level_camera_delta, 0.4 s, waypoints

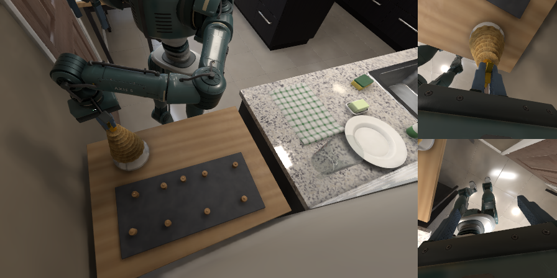R -384 395 676, 0 100 0, -88 0 48, 110. L -279 513 322, -1 100 1, -88 0 -48, 10. Base. Camera 758, 6 88 48, 100 -7 0

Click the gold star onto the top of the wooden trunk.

R500500500 L500509500500500500490 B500499500
